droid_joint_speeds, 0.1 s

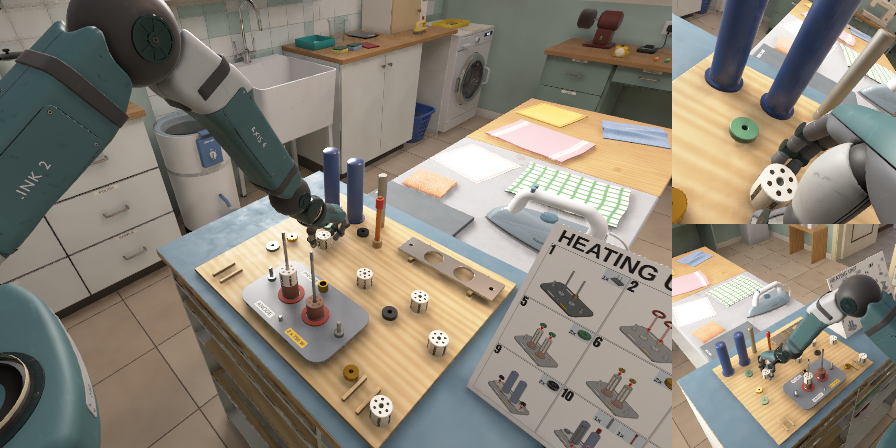R joints -10 49 102 -10 23, 658 133 33, 3 24 -97, 99 -14 -1, 43, tips 15 18 124, 24 75 125, 7 76 125. Torso joints 709. Base. Camera 204 -392 592, 55 58 -60, 72 -69 -2

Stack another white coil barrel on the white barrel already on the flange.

[0.00, 0.00, 0.00, 0.00, 0.00, 0.63, 0.000, 0.062, 0.000, 0.000, -0.051, 0.000, 0.000, -0.041, 0.000, 0.000, 0.000, 0.000, 0.00]
